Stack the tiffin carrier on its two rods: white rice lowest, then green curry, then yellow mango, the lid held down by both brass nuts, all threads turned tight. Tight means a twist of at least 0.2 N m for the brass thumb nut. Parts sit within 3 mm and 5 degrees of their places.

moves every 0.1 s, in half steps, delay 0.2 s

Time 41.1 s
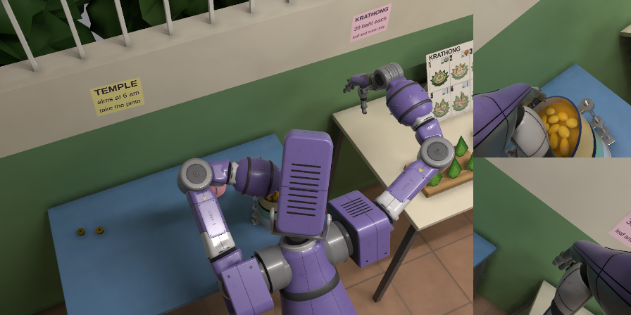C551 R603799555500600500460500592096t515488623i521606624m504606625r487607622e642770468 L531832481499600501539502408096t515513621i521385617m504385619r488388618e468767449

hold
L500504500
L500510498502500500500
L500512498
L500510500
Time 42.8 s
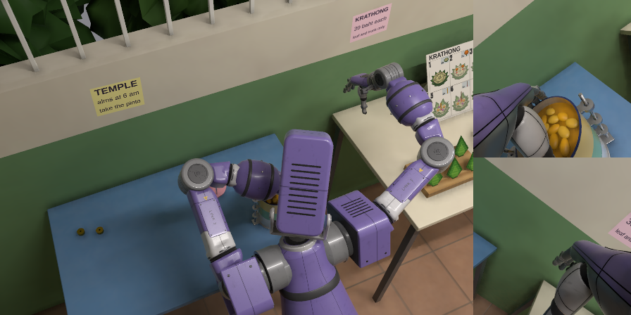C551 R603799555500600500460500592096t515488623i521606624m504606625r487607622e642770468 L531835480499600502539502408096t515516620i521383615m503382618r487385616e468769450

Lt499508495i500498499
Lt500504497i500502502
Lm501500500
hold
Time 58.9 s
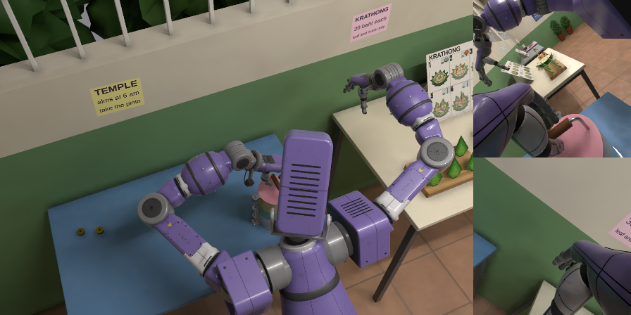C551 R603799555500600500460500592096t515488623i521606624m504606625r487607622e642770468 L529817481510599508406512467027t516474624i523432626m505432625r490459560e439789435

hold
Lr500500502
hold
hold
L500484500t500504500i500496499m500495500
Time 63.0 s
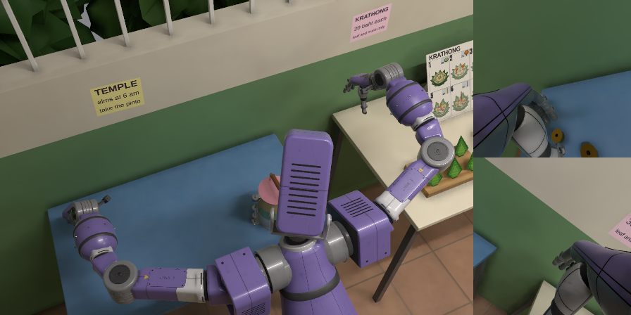C551 R603799555500600500460500592096t515488623i521606624m504606625r487607622e642770468 L359857464501600500584499445037t515479624i523427625m506427625r490460566e419802386

L493502502500496502500
L500500502
hold
hold
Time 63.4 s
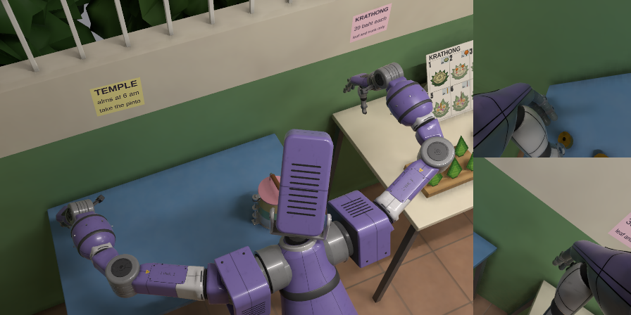C551 R603799555500600500460500592096t515488623i521606624m504606625r487607622e642770468 L355858464500600500587500450037t515479624i523427625m506427625r490460566e420803391

L500508500
L500520502
L500534502
L500542500
L500540498
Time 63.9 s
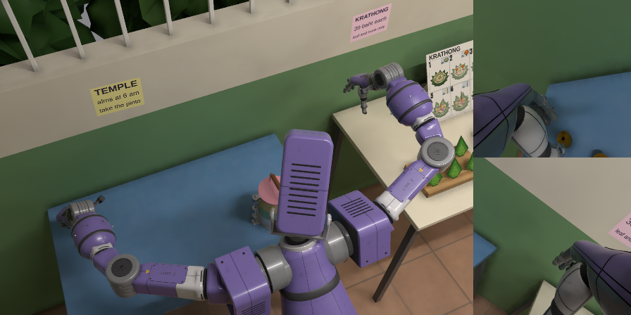C551 R603799555500600500460500592096t515488623i521606624m504606625r487607622e642770468 L355859464500600500587500451037t515479624i523427625m506427625r490460566e420804392

L500528500
L500514502
hold
hold
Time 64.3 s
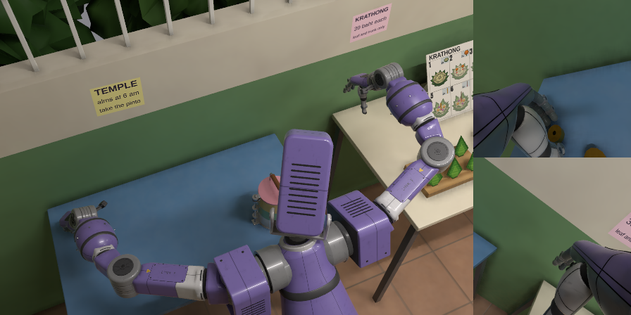C551 R603799555500600500460500592096t515488623i521606624m504606625r487607622e642770468 L355868465500600500587500450037t515479624i523427625m506427625r490460566e420806393

hold
Lt500496500i500504500m500505500
Lt500490500i500510500m500510500
Lt500489500i500511500m500511500
Lt500497500i500501500m500501500
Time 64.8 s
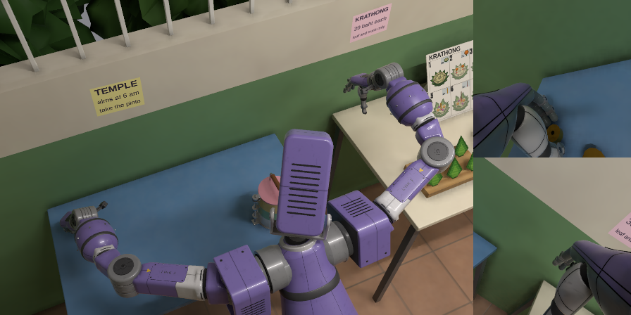C551 R603799555500600500460500592096t515488623i521606624m504606625r487607622e642770468 L355868465500600500587500450032t515477624i523429625m506430625r490460566e420807393

Lt501487496i499504498m499505497r500500498
Lt503473490i498510496m499512494r500500497
Lt503471488i498514495m499514493
Lt502480493i499510497m500511496r500500497
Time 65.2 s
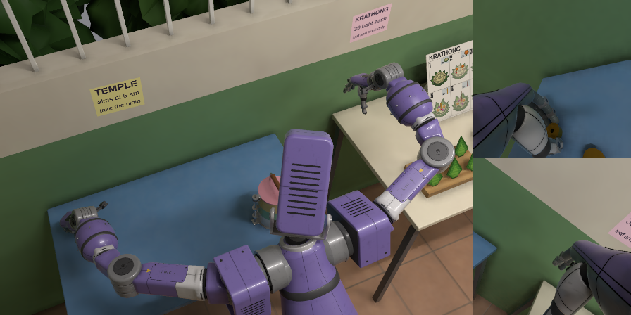C551 R603799555500600500460500592096t515488623i521606624m504606625r487607622e642770468 L355868465500600500587500450020t515470623i523435625m506434625r490460565e420807393

Lt501481493r500500497
hold
Lr500500497
hold
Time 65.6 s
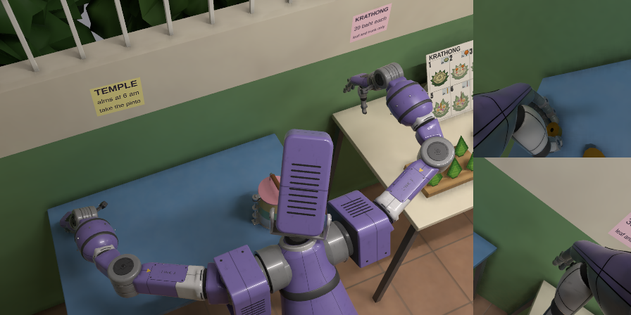C551 R603799555500600500460500592096t515488623i521606624m504606625r487607622e642770468 L355868465500600500587500450019t516468623i524435625m506435625r490460561e420807393

hold
L500492500r500499498
L504480499
L516462500
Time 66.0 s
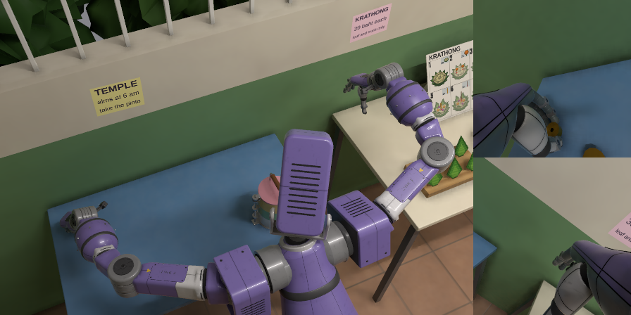C551 R603799555500600500460500592096t515488623i521606624m504606625r487607622e642770468 L355868465500600500587500450019t515468623i524435625m506435625r490460559e420807393

L534450502502498500500r500499499
L563446505502496500500
L587452505500494500500t501478491i498512496m500513494r500499499e498474456
L601454506498492500500t502474490i498513496m500514494r500499499
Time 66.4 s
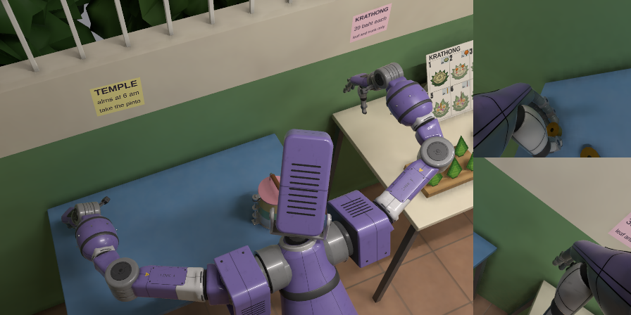C551 R603799555500600500460500592096t515488623i521606624m504606625r487607622e642770468 L359860465500600501587501451019t515468623i524435625m506435625r490458557e420804389

L599456506498492500500t502471487i498515495m499516493
L601456506499492498500
L599454506499492498500
L599454506500492498500
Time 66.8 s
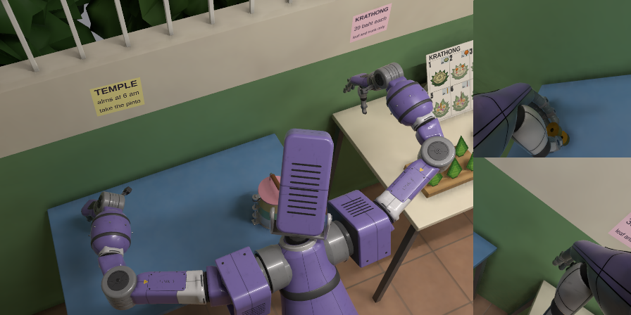C551 R603799555500600500460500592096t515488623i521606624m504606625r487607622e642769468 L380850466499600500590501456018t515468623i524436624m506435624r490457556e419800381

L601456506499492498500
L599454506499492498500
L601454508499492498500e499480531
L601456508498492500500e499478537
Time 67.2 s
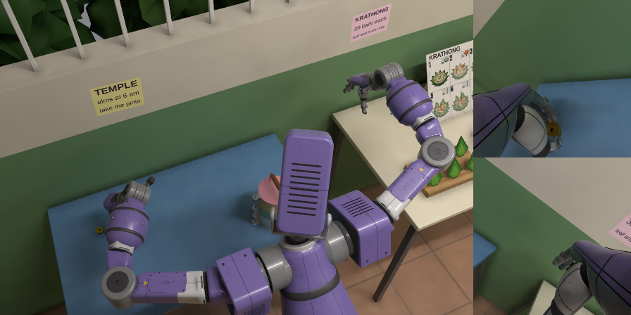C551 R603799555500600500460500592096t515488623i521606624m504606625r487607622e642769468 L401841467499600501592501462018t515468623i524436625m505435624r490457556e419798381

L601454506498492500500e503478548
L601454506499492498500e506478553
L605452507499492498500e508470560
L605454507499492498500e515460567
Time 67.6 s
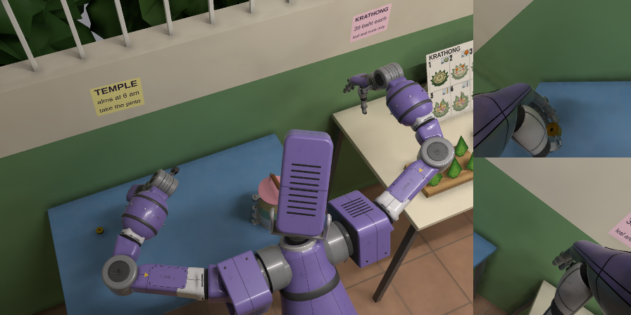C551 R603799555500600500460500592096t515488623i521606624m504606625r487607622e642770468 L421831469499600501594501467018t515468623i524436625m505435624r490457556e420795388

L605454509498492500500e521440567
L601454508498492500500e532422565
L603454506498492500500e540418565
L603460506499492498500e545434569
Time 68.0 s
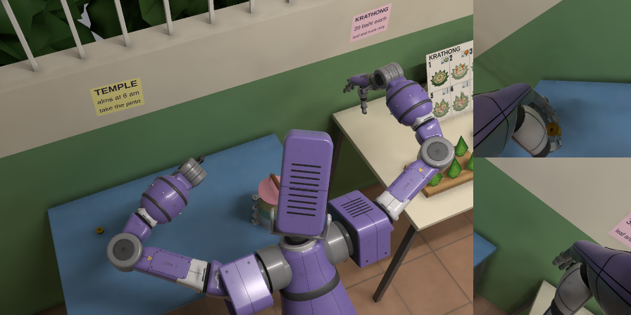C551 R603799555500600500460500592096t515488623i521606624m504606625r487607622e642770468 L440823470499600501596501472018t515468623i524436625m505435624r490457556e422786400

L605468507499492498500e551442570
L609478508499492498500e561442572
L612490506498492500500e569444572
L612504506498492500500e578446568
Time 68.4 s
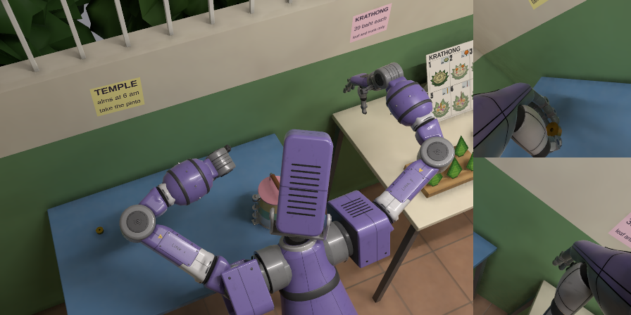C551 R603799555500600500460500592096t515488623i521606624m504606625r487607622e642770468 L464814471499600501598501479018t515468623i524436625m505435624r490457556e431772414

L610512506499492498500e583452563
L610516506499492498500e585466564
L609518508500492498500e589482567
L605520507500492500500e588492562
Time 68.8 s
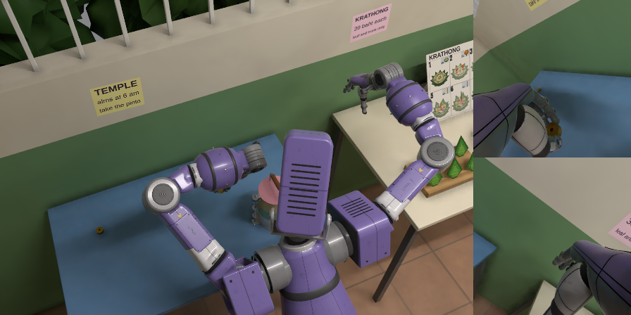C551 R603799555500600500460500592096t515488623i521606624m504606625r487607622e642770468 L487815473500600500599500485018t515468623i524436625m505435624r490457556e447761429

L599518506500492500500
L575514504
L549508502500496498500
L522504501t501475490i497514495m501515494
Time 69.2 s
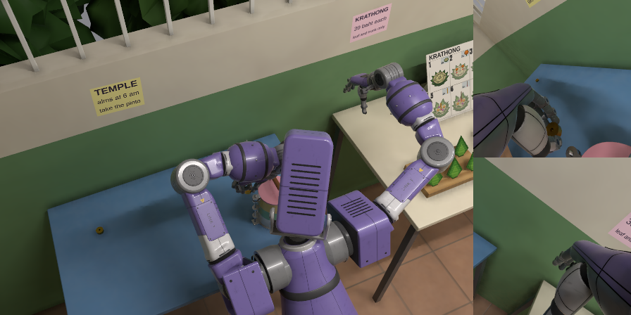C551 R603799555500600500460500592096t515488623i521606624m504606625r487607622e642770468 L508819474499600500600501490018t515468623i524436625m505435624r490457556e466758442

Lt500482494i498510497m501511496
L500500500
hold
Lt502481493
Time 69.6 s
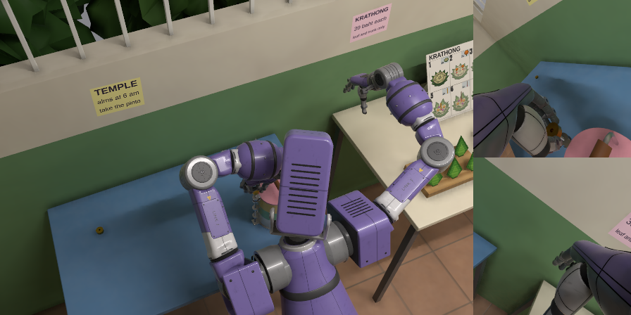C551 R603799555500600500460500592096t515488623i521606624m504606625r487607622e642770468 L513820474500600500600500492019t514469623i523436624m507434625r490457556e471758445

L500504500
L500510500498502500500
L500514498
L500512498498500500500
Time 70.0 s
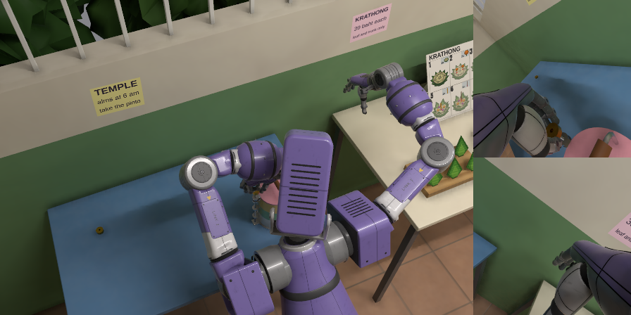C551 R603799555500600500460500592096t515488623i521606624m504606625r487607622e642770468 L513820474500600500600500492019t513469623i524436624m507434625r490457556e471758445

L500508500
Lt503480493i498509497
hold
hold
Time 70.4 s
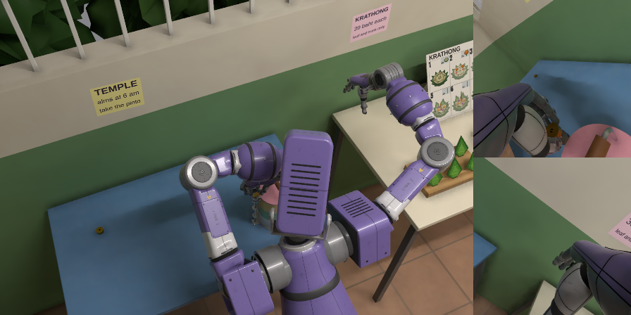C551 R603799555500600500460500592096t515488623i521606624m504606625r487607622e642770468 L513823474500600499600500491019t513469623i524436624m507434625r490457556e471760446

L498504500
L498508501
L498510501
L500508502
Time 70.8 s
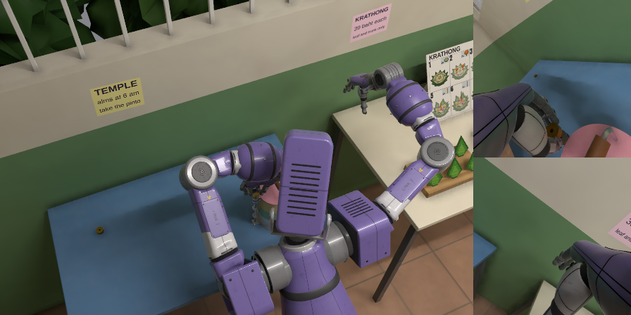C551 R603799555500600500460500592096t515488623i521606624m504606625r487607622e642770468 L513823474500600499600500491019t514469623i523436624m507435625r490457556e471760446

hold
L500502500
Lt504480493
hold
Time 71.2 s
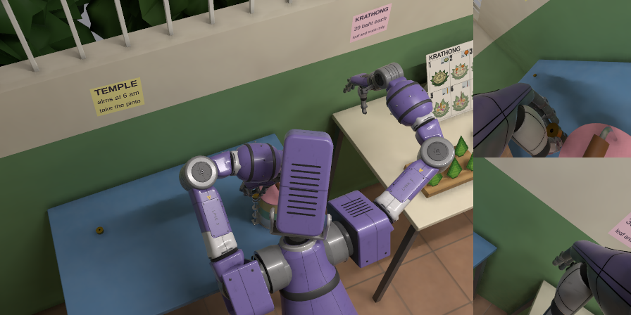C551 R603799555500600500460500592096t515488623i521606624m504606625r487607622e642770468 L512825474500600499600500491019t514469623i523436624m507435625r490457556e471761446

hold
L500502500t502482494i499508498m499510496
L500506500t502483494m500509496
L500508500t502484495i499507498
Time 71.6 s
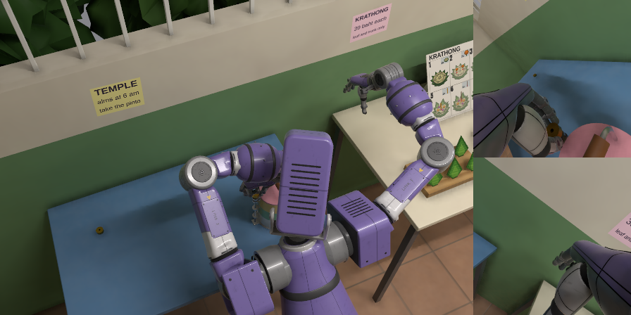C551 R603799555500600500460500592096t515488623i521606624m504606625r487607622e642770468 L512825474500600499600500491019t515469624i523436624m506435625r490457556e471761446

L500506500500502500500t502485495m500508497
L500504500502520500500t502484495
L502502500502542500500t502481493i499508497m499510496
L502502499500568500500t502478492i498510496m500511495
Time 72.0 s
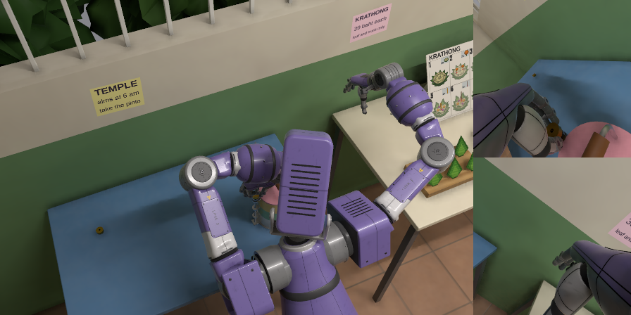C551 R603799555500600500460500592096t515488623i521606624m504606625r487607622e642770468 L512826474500600499599500490019t515469624i523436625m506435624r490457556e471761447

L500502498500586500500t502476491i498512496m500513495e449500473
L500502498500602500500t502474489i498513496m500514494
L500502498500610500500t502472488i499514496
L500502498500614500500e402534445
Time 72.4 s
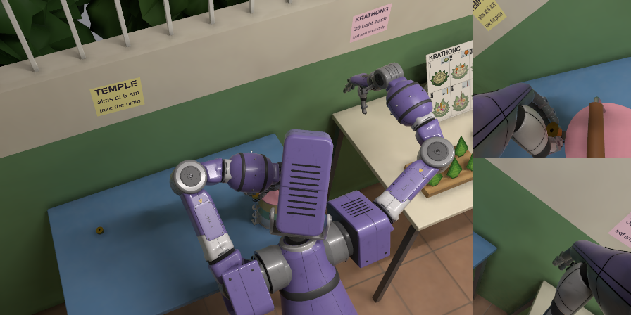C551 R603799555500600500460500592096t515488623i521606624m504606625r487607622e642770468 L513826474499600500581500442019t516469623i523436624m506435624r490457556e464761443

L499502498500614500500t502474489
L499502498498614500500t502475490i498512496
L499502498498612500500t502477491i498511496m499513495e414564430
L499502498500610498500t502478491m499512495
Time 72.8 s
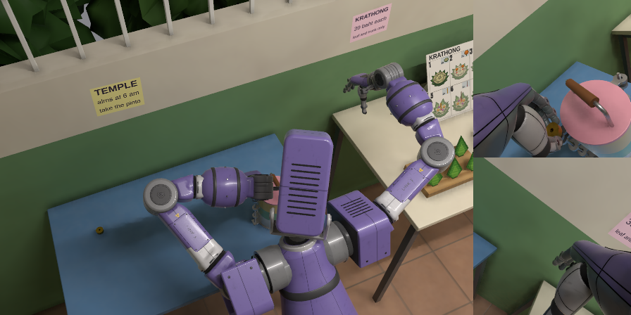C551 R603799555500600500460500592096t515488623i521606624m504606625r487607622e642770468 L512826473499600500514500401018t515468623i524436625m507435624r490457556e445767433

L499502498500604498500t501480493i498510497m499511496
L498502500499600498500
L498502500498600500500
L498502500498602500500e500564525
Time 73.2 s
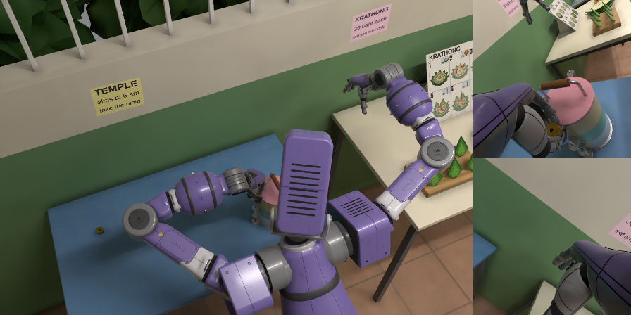C551 R603799555500600500460500592096t515488623i521606624m504606625r487607622e642770468 L512826473499600501449500414018t515468623i524436624m506435624r490457556e431780420

L498502501498608500500
L498502501498612500500t501479492m500512495
L498502501498616500500
L498502501498618501500e563520581
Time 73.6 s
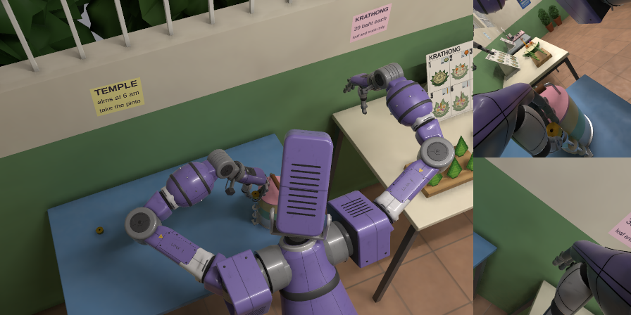C551 R603799555500600500460500592096t515488623i521606624m504606625r487607622e642770468 L512826473500600501402500479018t515469623i523436625m505435624r490457556e431792424

L500502502500616502500e571500579
L500502502500616502500e575488572
L500502500500614502500e577480564
L500502500499614504500e578458554
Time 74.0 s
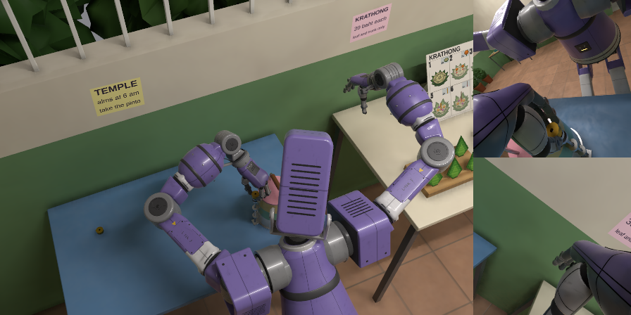C551 R603799555500600500460500592096t515488623i521606624m504606625r487607622e642770468 L511826474501600501419500558018t515469623i523436625m505435624r490457556e442797439

Re500502500 L501502502499614504500e575428539
L501500502501608502500e570416525
L500500500501590502500e558428514
L500500500500566502500e542448506
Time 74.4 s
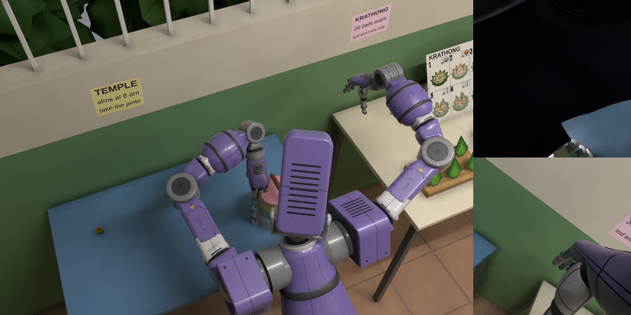C551 R603799555500600500460500592096t515488623i521606624m504606625r487607622e642770468 L512826474501600500487500599018t515469623i523436625m505435624r490457556e457788451

L500500500500534502500
Lt500481493i499509497m501509496
Lt499487496i499506498m501507498
Lt500484495i499507498m501508497
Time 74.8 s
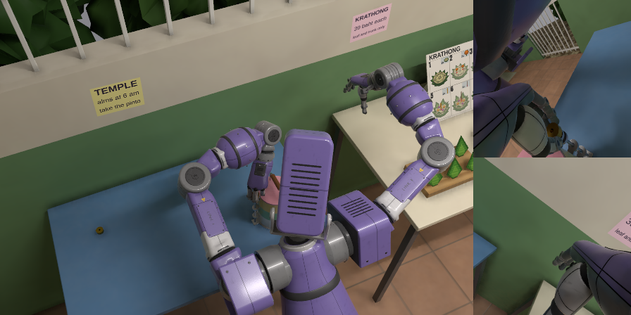C551 R603799555500600500460500592096t515488623i521606624m504606625r487607622e642770468 L512826474500600500525500597018t515469623i523436625m505436624r490457556e466778452

Lt500491498i499504499m500505499
L500502500500496500500t501499500i500501500m499501500e501488496
L500500500500492500500t501500500i500499500m499500500e499484494
L500500500500488500500t500501500i500498500m500499500
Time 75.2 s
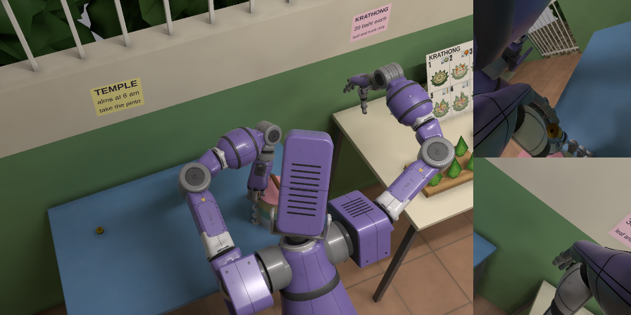C551 R603799555500600500460500592096t515488623i521606624m504606625r487607622e642770468 L512826474500600500525500597020t514470624i523436625m507435625r490457556e466778452

L500500500500480500500t500501500i500498500m500498500
L500498500500466500500t500502499i500497500m500497499
L500498500500448500500t501502499i500497500e475496486
L500498500500426500500i500498500
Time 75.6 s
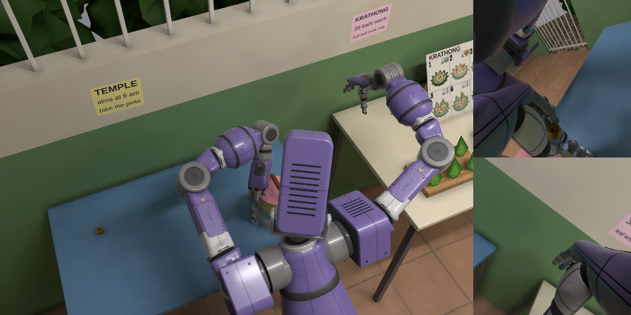C551 R603799555500600500460500592096t515488623i521606624m504606625r487607622e642770468 L512826474500600500513500599024t514472624i524434625m506433625r490457556e465776451

L498498500500406500500t500502500m500499500r500501503e443494464
L498500500500398500500t500502501i500499500m500499501r500502506
L500500500500392500500t500502501r500503507e422516448
L500498500500388498500i500499501r500501506
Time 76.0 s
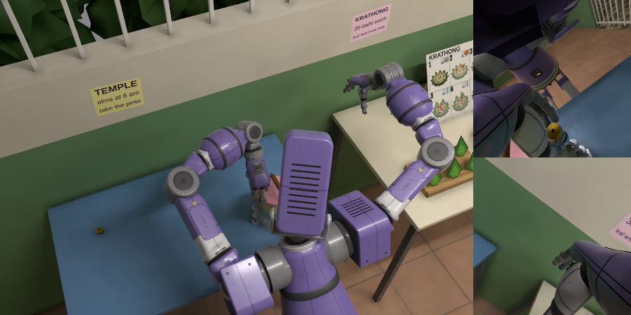C551 R603799555500600500460500592096t515488623i521606624m504606625r487607622e642770468 L512826474499600500458500591029t515475623i524432625m506431624r490458557e458775447

L498498500500386498500i500499501r500500504
L499498498502388499500r500500503e432498422
L500500498502388499500
L500500498500392498500
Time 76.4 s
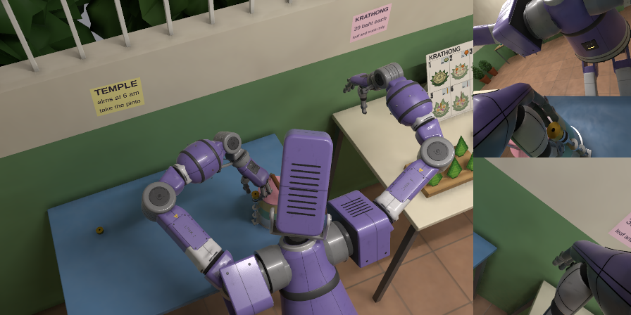C551 R603799555500600500460500592096t515488623i521606624m504606625r487607622e642770468 L511826474499600500406499533031t515476624i524430626m506430625r490459565e442776434

L502498500500396498500
L502498499502406499500
L502498499502412499500
L500498498502416500500e527428465
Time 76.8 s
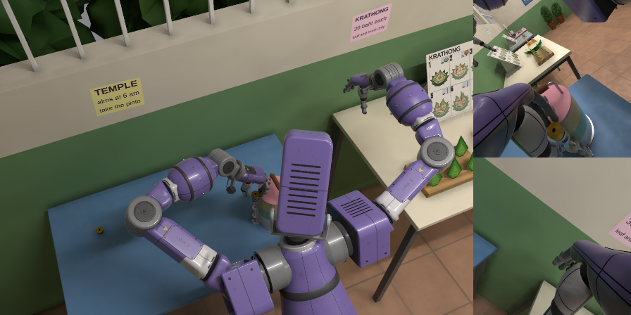C551 R603799555500600500460500592096t515488623i521606624m504606625r487607622e642770468 L512826474499600499409499459031t515476624i524430626m506430625r490460566e434770419

L500500498500420500500e524456487
L500500498500422500500e517482508
L500500500500414500500e517502533
L501500502502404500500e525512559
